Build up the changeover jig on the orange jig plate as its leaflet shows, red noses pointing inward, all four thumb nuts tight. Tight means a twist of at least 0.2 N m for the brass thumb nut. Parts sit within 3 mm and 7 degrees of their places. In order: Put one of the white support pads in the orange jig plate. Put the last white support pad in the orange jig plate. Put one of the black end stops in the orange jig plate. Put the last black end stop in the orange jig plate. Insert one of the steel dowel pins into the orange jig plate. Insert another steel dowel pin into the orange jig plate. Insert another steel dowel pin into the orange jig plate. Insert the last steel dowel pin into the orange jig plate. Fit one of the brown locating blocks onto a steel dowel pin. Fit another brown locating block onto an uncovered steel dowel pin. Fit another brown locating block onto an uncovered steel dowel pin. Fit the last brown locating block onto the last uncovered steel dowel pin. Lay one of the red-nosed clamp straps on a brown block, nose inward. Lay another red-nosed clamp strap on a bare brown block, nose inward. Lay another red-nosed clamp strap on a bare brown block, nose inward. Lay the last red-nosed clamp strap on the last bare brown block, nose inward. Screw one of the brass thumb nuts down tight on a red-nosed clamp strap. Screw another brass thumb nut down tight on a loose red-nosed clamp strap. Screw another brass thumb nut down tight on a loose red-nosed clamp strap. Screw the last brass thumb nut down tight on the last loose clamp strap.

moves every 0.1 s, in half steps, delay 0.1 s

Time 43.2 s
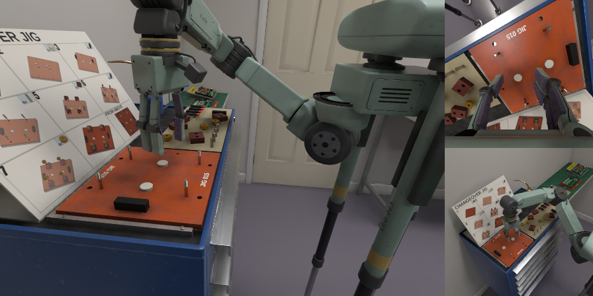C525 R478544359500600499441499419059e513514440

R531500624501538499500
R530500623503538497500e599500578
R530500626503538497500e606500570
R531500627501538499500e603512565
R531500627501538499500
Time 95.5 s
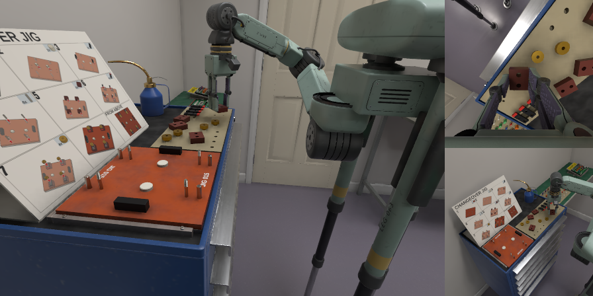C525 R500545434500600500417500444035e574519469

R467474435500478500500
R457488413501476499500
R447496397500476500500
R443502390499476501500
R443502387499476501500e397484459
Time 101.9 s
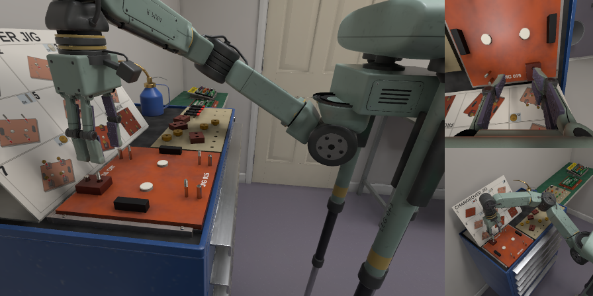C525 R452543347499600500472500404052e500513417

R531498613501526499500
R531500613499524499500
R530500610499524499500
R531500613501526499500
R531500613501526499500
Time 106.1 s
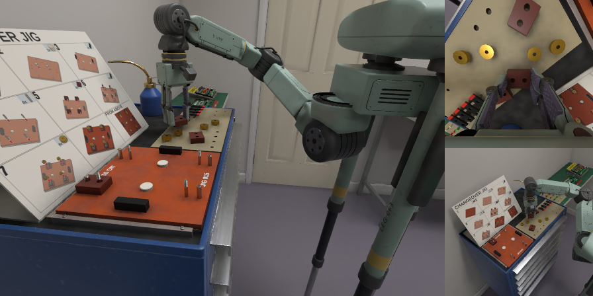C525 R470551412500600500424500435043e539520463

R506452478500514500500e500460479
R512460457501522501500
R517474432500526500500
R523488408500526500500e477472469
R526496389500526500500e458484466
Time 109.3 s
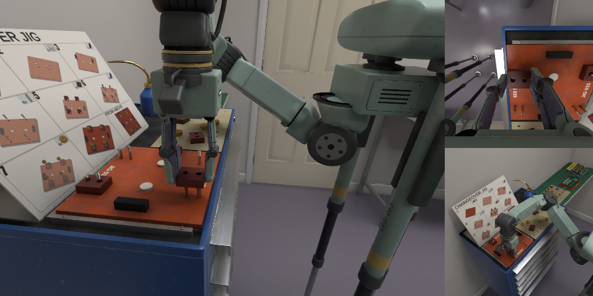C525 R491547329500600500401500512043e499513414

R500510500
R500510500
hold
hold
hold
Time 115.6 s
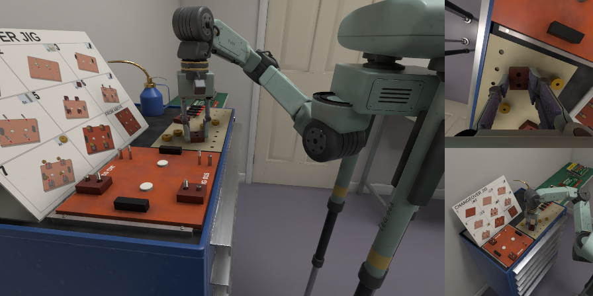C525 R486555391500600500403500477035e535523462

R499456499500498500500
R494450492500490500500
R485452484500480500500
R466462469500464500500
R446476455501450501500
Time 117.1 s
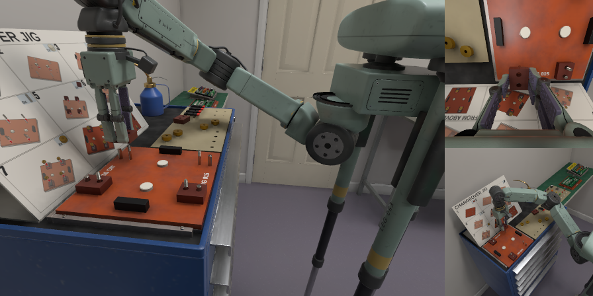C525 R451543360500600501489501401035e500520426

Re506494505
hold
hold
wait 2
R499506499
R499510499
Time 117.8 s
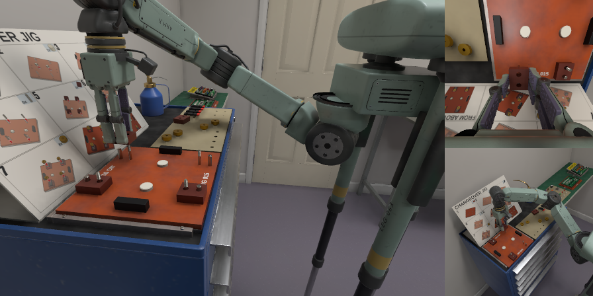C525 R451544361500600500489500401035e501520426

R500512500
R500510500
R500510500
R500510500
R499510501
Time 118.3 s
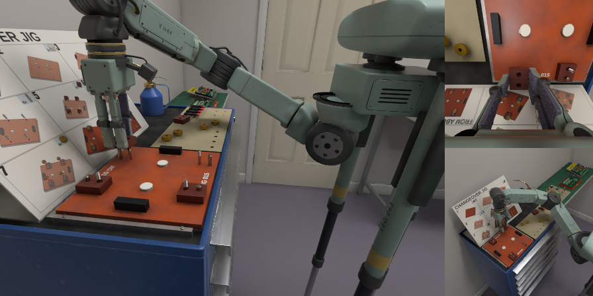C525 R451546360500600500489500401035e500521427

R499510501
R500510500
R500508500
hold
hold
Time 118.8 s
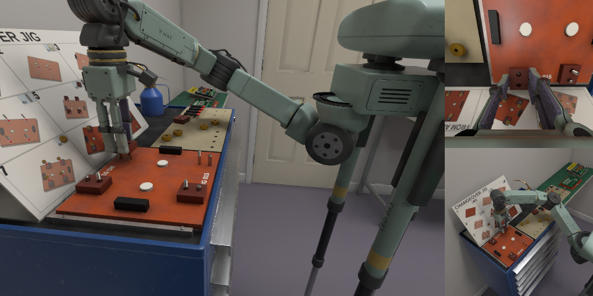C525 R451549361500600500489500401035e500522428

R500500500
hold
R500502500
R500510500
R500520500
R500522500
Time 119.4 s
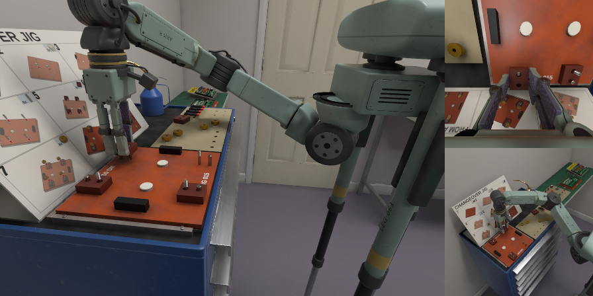C525 R451551361500600500489500401035e500523428

R500518500
R500510500
R500506500500498500510
R500504500500498500509
R500502500500500500500
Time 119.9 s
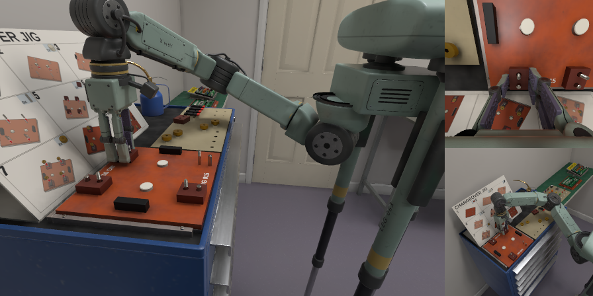C525 R451554361500600500489500401042e500525429

hold
hold
hold
R500494500
R500486500
R501476499
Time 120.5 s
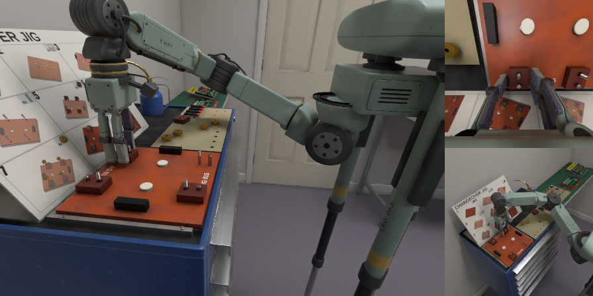C525 R450553361500600500489500401044e500524429

R501468499
R500462500
R500464503500500500508
R503472511500502500500
R507482522500506500500
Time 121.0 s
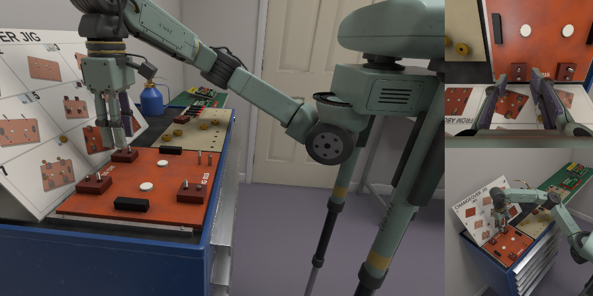C525 R451544361500600500489500401049e501520427

R512492543500508500500
R518498564500508500500
R523500588500510500500e545502567
R529500603501510499500e569484575
R533500613501510499500e577484576
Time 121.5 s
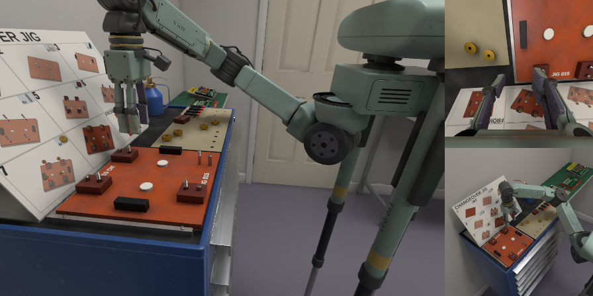C525 R455543377499600500481500402052e507520437

R532498611500510500500
R530500610500510500500e569508564
R532500614501510499500e581492556
R533500613501510499500e582490549
R532502609501510499500e572504543
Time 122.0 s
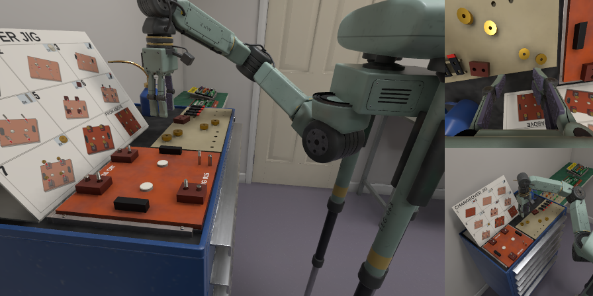C525 R464543407499600500472500404052e529519456

R525512592500510497500e556516536
R520522574501510499500e551508527
R514522547500508500500e543494515
R509516526500506500500e532488507
R502508510
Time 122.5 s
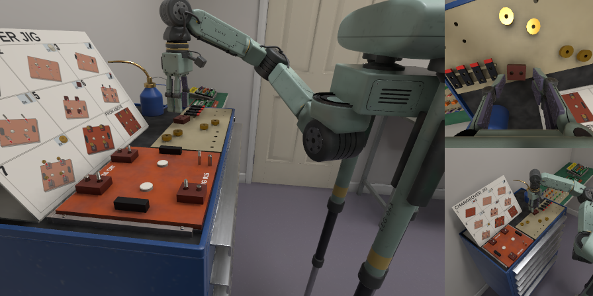C525 R470547427500600499464499407052e546519465

hold
hold
R500500500
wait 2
R500512500
R500526500
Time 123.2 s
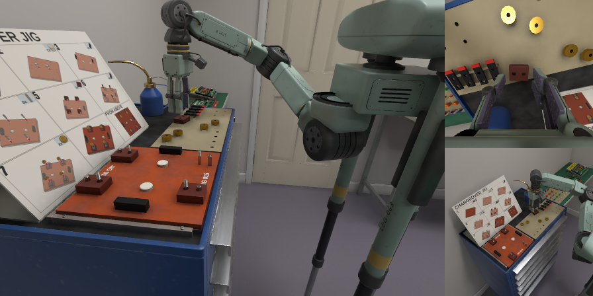C525 R470549428500600500464500407052e546520465

R500530500500502500500
R500526500
R500520500
R500516500
R500510500
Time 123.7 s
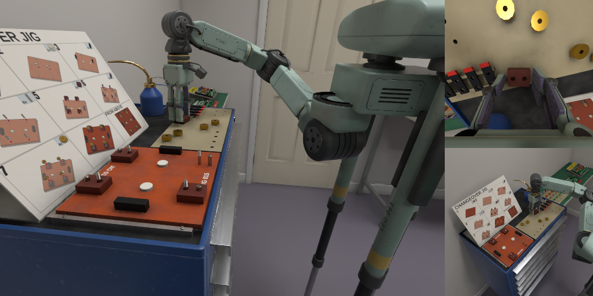C525 R470555428500600500463500407052e547522467

hold
hold
R500500500500500500480
hold
hold
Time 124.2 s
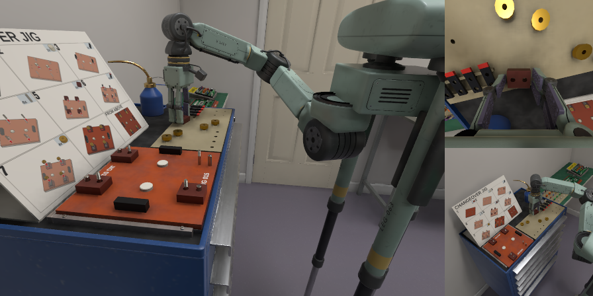C525 R470556428500600500463500407044e547523467

hold
hold
hold
hold
hold
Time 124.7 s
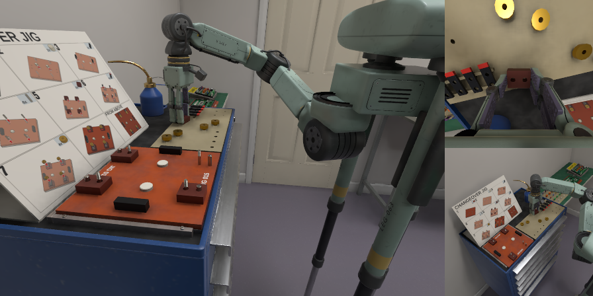C525 R470556428500600500463500407043e547523467

R500492500
R500484500
R500468500
R501456499
R504448490500506500500
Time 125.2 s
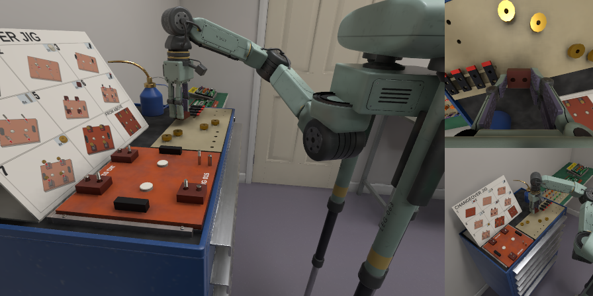C525 R471550428500600500463500407043e547520466

R507450477501514499500
R514462454501524499500e502458477
R523474432500536500500e506454476
R532488408500548500500e502464477
R538496389500556500500e480480480
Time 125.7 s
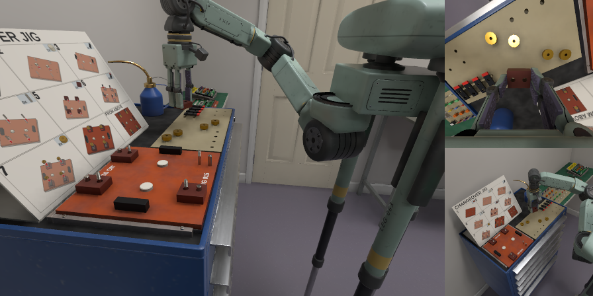C525 R475541413500600501439500421043e546510460

R539500382499558499500e463494481
R538500379497560500500e453498477
R537500383497560500500e445500472
R540500380499562499500e428506463
R540500380499560499500e424504453
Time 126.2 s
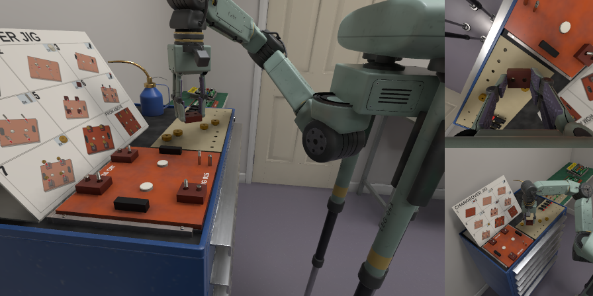C525 R485541381500600501406500465043e533508452

R539502384500558500500e426502448
R534508399499554501500e432504447
R525514421497542500500e444512458
R516514450497530500500e462512471
R508510470499520499500e476510482
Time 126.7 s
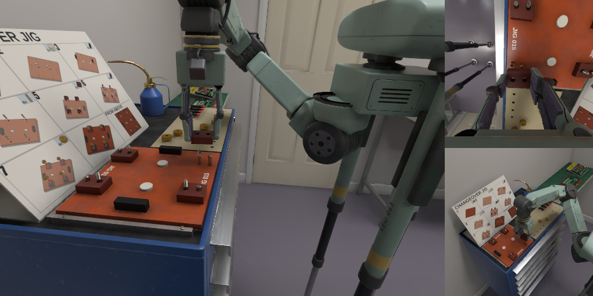C525 R493543358500600501400500505043e519509441

R504504487499510499500e490506494
R500502497e497504500
Re500502503
hold
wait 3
R500504500
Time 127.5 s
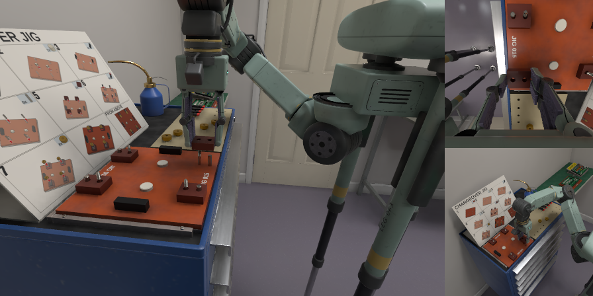C525 R493544356500600500401500511043e516510439

R500510500
R500512500
R500510500
R500510500
R500510500
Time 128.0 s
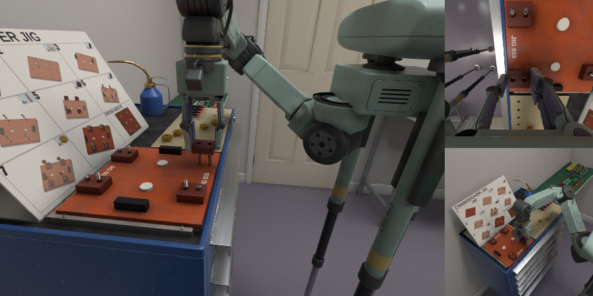C525 R493546356500600500401500511043e515511439

R500510500
R500510500
R500510500
R500508500
hold
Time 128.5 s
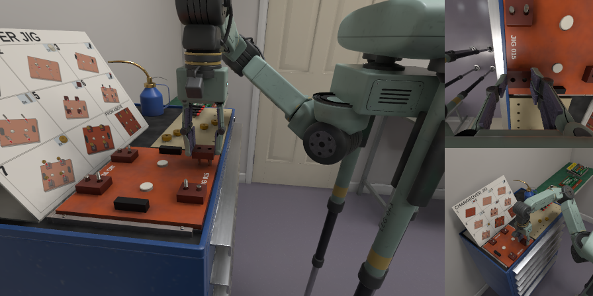C525 R493549356500600500401500511043e515512440

hold
R500500500
hold
R500502500
R500512500
R500520500
R500522500
R500516500
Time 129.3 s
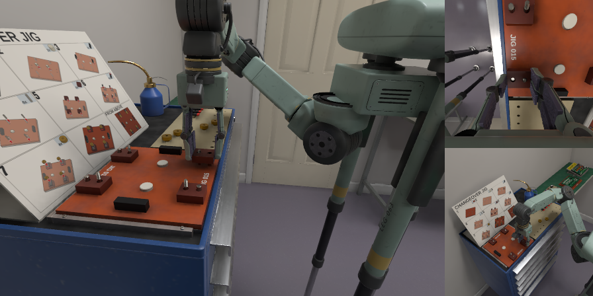C525 R493552356500600500401500511043e515514441

R500510500
R500506500500500500510
R500502500500500500508
hold
R500500500
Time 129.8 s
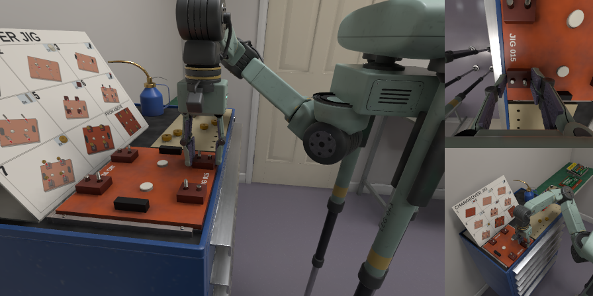C525 R493554356500600500401500511049e514514441

hold
hold
R500494500
R500488500
R500476500
R500468500
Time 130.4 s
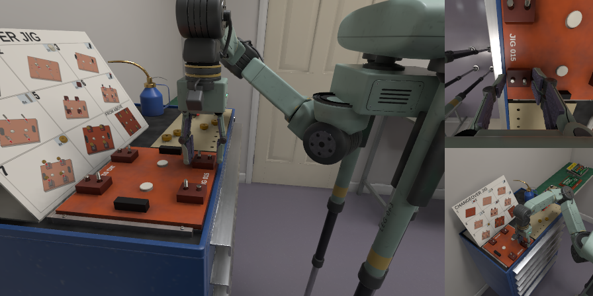C525 R493552356500600500401500511051e515513441

R500464500
R500464503500500500510
R498470511
R496482526
R494492551
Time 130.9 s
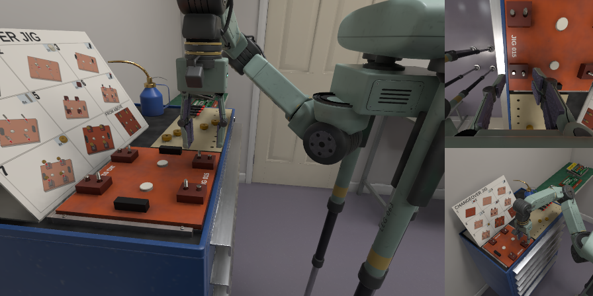C525 R493544357500600500401500511051e516511440

R490498577
R486500606
R484500623e566530573
R482500631e586516569
R484500633e598502558
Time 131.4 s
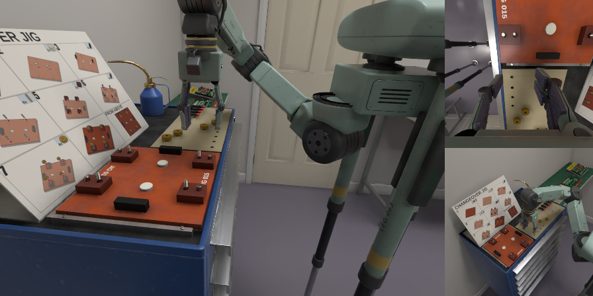C525 R490543380500600499401500511061e527518455

R482500637e596502548
R482500634e590500537
R481500636e586492526
R482500631e569496519
R484500633e563492511
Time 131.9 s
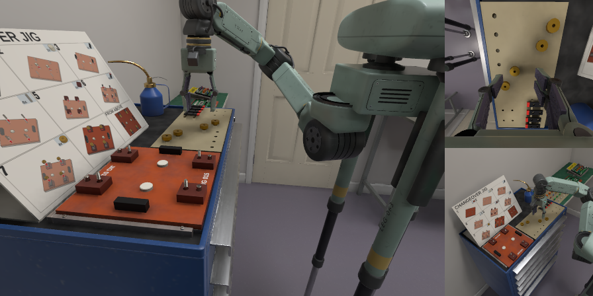C525 R486543419500600499401501511061e555519467

R481502636e550496507
R482510634e532508510
R482520629e530500505
R484522611e523496502
R488516589
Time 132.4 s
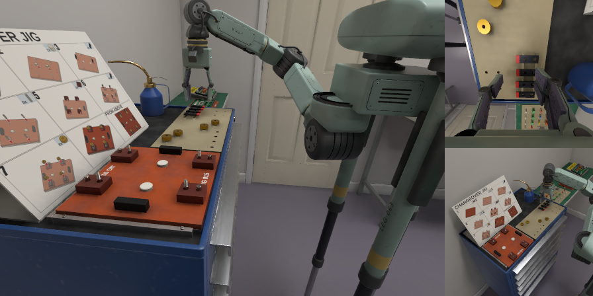C525 R482545451501600499401501511061e563519469

R491512559
R493510532
R496506513
hold
hold
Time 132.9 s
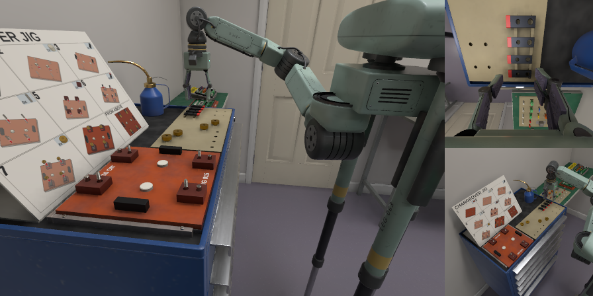C525 R480548465500600499401501511061e564521470

hold
hold
R497512500
R496522502
R497524500
R500520500
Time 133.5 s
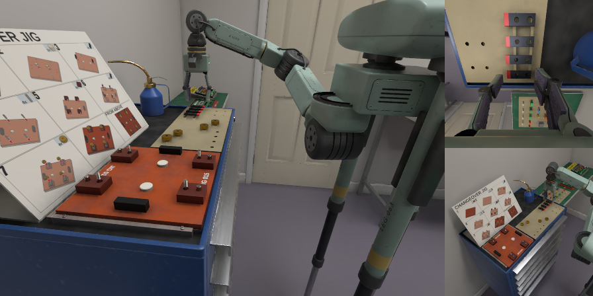C525 R480551466500600500401500511061e564522470

R500516500
R500512500
R500508500
R500504500
R500502500
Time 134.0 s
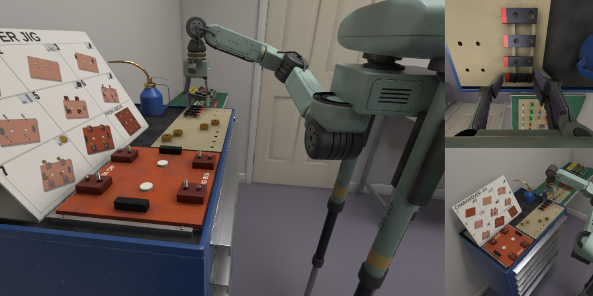C525 R480555466500600500401500511061e565524471

R500500500500500500481
R500500500
hold
hold
hold
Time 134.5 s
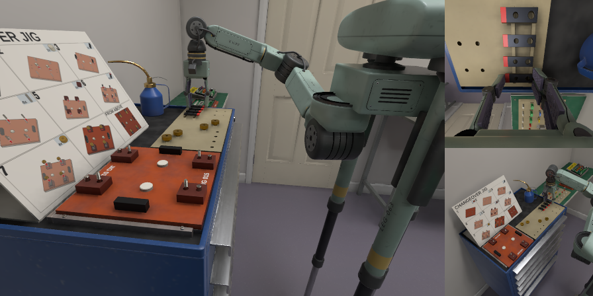C525 R480555466500600500401500511052e565524471

hold
hold
hold
hold
hold
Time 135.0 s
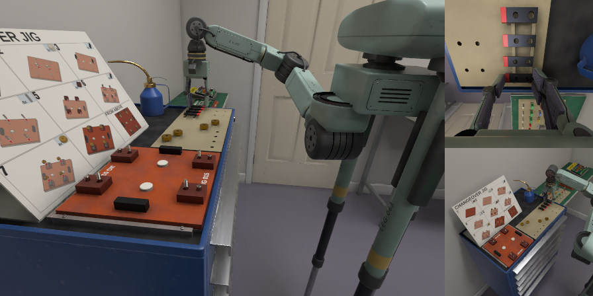C525 R480555466500600500401500511051e565524471

R500494500
R500486500
R500472500
R500462497
R498456487
R496456475
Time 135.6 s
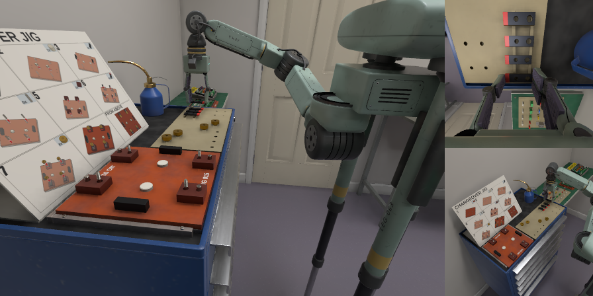C525 R480550465500600500401500511051e564522470

R489466452
R483476426
R477490399
R473498383
R472500376e456474474
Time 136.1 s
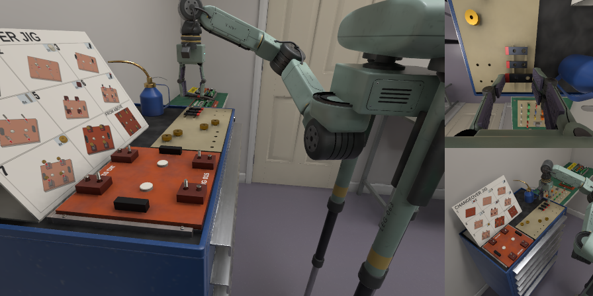C525 R476542449500600500401500511051e557516466

R471500373
R471500370
R471500370e430492467
R471500370499500501500e417502464
R471500373e418502457
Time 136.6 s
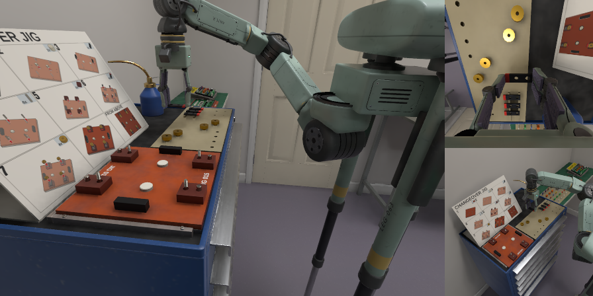C525 R467542412501600501401500511051e537510456

R471500373e412510448
R470498371e414506440
R470500374e427492429
R471500370e423498421
R471500373e422512417
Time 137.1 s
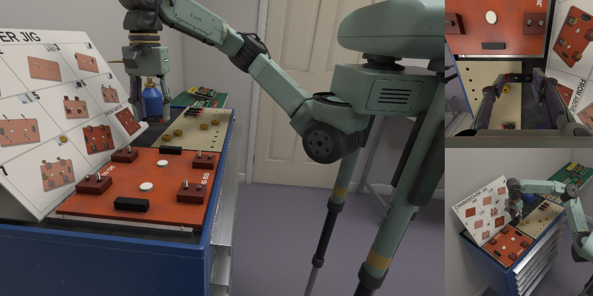C525 R459542378501600501401500511051e515510438

R470500371
R472502376
R473502377
R477508394
R480514415
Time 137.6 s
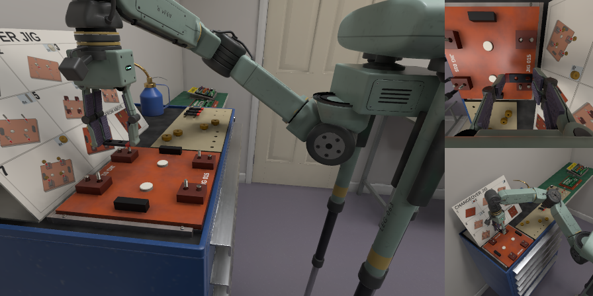C525 R453542347501600501401501511051e501510417

R486512447
R491508471
R497506489
hold
hold
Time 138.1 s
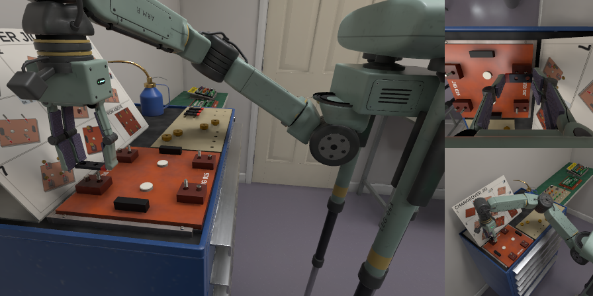C525 R449545333500600500401500511051e497511405

hold
hold
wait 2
R500504500
R500510500
R499512501
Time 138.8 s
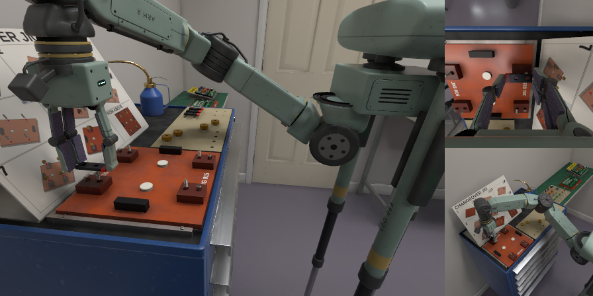C525 R449546333500600500401500511051e497512405

R499510501
R500510500
R500510500
R500510500
R500510500
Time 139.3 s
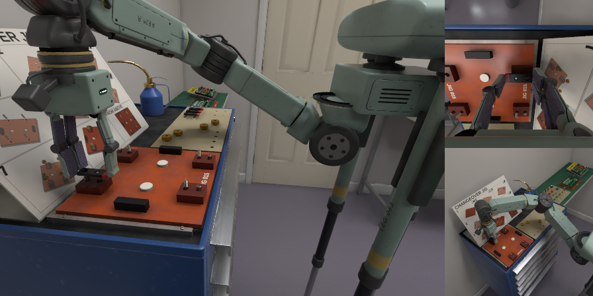C525 R449548333500600500401500511051e496513406

R500510500
R500508500
hold
R500502500
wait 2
R500502500
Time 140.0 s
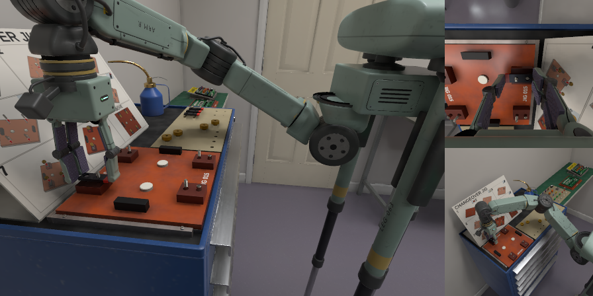C525 R449550333500600500401500511051e496514407

R500506500
hold
R500504500500500500510
R500502500500500500508
hold
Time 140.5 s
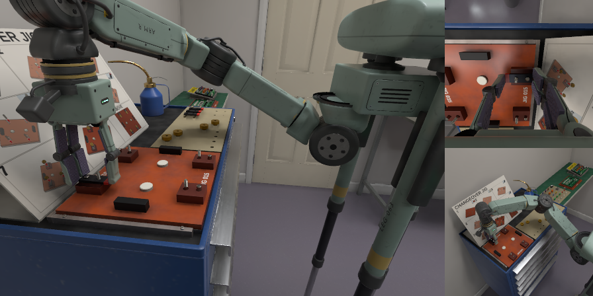C525 R449552333500600500401500511051e496514407

hold
hold
hold
hold
hold
hold
